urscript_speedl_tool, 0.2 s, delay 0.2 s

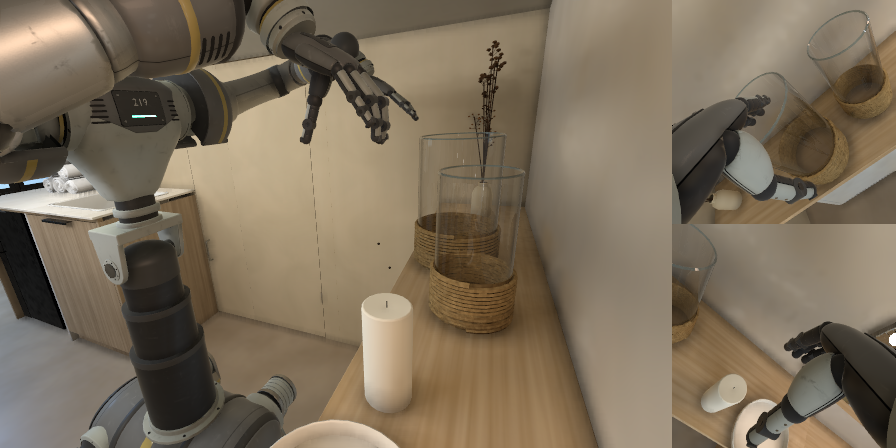R 6 21 407, 0 100 0, 91 0 -41, 81, tips 13 -10 103, 18 89 104, 3 90 105, -11 90 102, -24 88 86. L 112 20 834, 0 100 0, -91 0 42, 81, tips 16 -5 105, 22 -117 86, 3 -119 94, -13 -112 91, -29 -99 77. Camera 1285, -2 31 95, 100 6 0

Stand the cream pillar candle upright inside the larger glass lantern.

speedl(in_tool([-0.016, -0.014, 0.000, 0.00, 0.00, 0.00]), a=5) # right
rq_move(0) # right
set_thumb([0.000, 0.000, 0.000]) # right
set_index([0.000, 0.000, 0.000]) # right
set_middle([0.000, 0.000, 0.000]) # right
set_ring([0.000, 0.000, 0.000]) # right
set_little([0.000, 0.000, 0.000]) # right
speedl(in_tool([0.042, 0.037, 0.064, 0.06, 0.11, 0.04]), a=5) # left
rq_move(0) # left
set_thumb([0.000, 0.000, 0.000]) # left
set_index([0.001, 0.002, 0.006]) # left
set_middle([0.000, 0.000, 0.000]) # left
set_ring([0.000, 0.000, 0.000]) # left
set_little([0.000, 0.000, 0.000]) # left
